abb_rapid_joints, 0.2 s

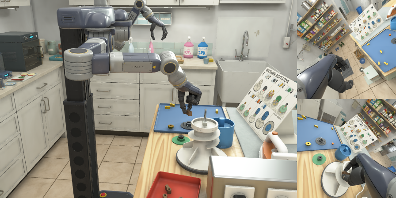R joints 84 85 -93 99 103 -55 -31, 451 -326 221, 0 0 -100, 76 65 0, 0, tips 15 37 125, 16 58 126, 7 45 63, -10 43 56, -22 42 51. L joints 104 74 -35 116 94 -110 5, 281 421 406, 0 0 -100, -100 0 0, 40, tips 15 -19 124, 21 -74 125, 4 -75 125, -12 -75 122, -27 -77 109. Torso joints 745. Base. Camera 406 -1359 635, -10 94 -34, 99 10 0
T_ROB_R: MoveAbsJ [84.4,84.8,-93.4,99.3,102.8,-54.6,-31.4], vmax, fine, tool0;
T_ROB_R: g_MoveTo 0.0;
T_ROB_R: Set_thumb [14.6,37.0,124.5];
T_ROB_R: Set_index [16.1,57.6,125.7];
T_ROB_R: Set_middle [6.6,44.8,62.8];
T_ROB_R: Set_ring [-10.3,43.1,55.6];
T_ROB_R: Set_little [-21.9,41.7,50.9];
T_ROB_L: MoveAbsJ [103.7,73.5,-34.6,116.3,94.0,-109.6,5.4], vmax, fine, tool0;
T_ROB_L: g_MoveTo 39.9;
T_ROB_L: Set_thumb [15.2,-19.5,123.9];
T_ROB_L: Set_index [21.0,-74.2,125.1];
T_ROB_L: Set_middle [4.1,-74.6,125.2];
T_ROB_L: Set_ring [-12.4,-74.9,121.7];
T_ROB_L: Set_little [-27.4,-77.3,109.5];
Set_torso [745.3];
Set_base [0.0,0.0,0.0];

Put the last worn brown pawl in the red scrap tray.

T_ROB_R: MoveAbsJ [88.9,83.0,-93.6,93.0,104.1,-55.7,-37.1], vmax, fine, tool0;
T_ROB_R: Set_thumb [15.9,49.4,120.6];
T_ROB_R: Set_index [17.9,46.3,121.6];
T_ROB_R: Set_middle [6.5,44.8,62.7];
T_ROB_R: Set_ring [-10.1,42.5,55.7];
T_ROB_R: Set_little [-21.5,41.7,50.9];
T_ROB_L: MoveAbsJ [103.6,73.6,-34.6,116.3,93.9,-109.5,5.5], vmax, fine, tool0;
T_ROB_L: g_MoveTo 40.2;
T_ROB_L: Set_thumb [15.3,-19.2,124.0];
T_ROB_L: Set_index [21.0,-73.4,125.4];
T_ROB_L: Set_middle [4.1,-75.2,124.9];
T_ROB_L: Set_ring [-12.4,-74.7,121.7];
T_ROB_L: Set_little [-27.2,-77.7,109.4];
